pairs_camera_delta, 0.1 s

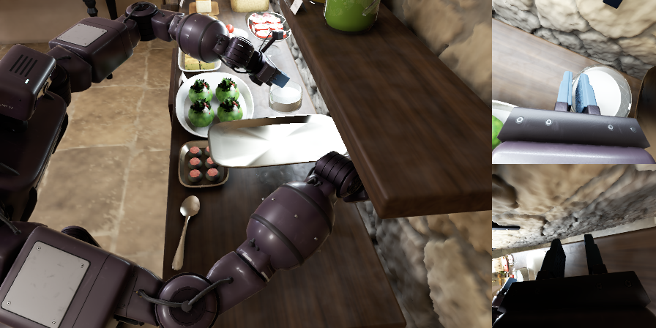R 272 38 861, 59 11 80, 7 98 -19, 32. L 108 -255 1180, 74 30 61, 33 62 -71, 10. Camera 745, 0 -75 -66

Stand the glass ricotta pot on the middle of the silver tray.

R: position x=+0 y=+0 z=+0 | L: position x=-25 y=-17 z=-40 rotation rx=-0.4 ry=+0.1 rz=-0.2 grip=-10
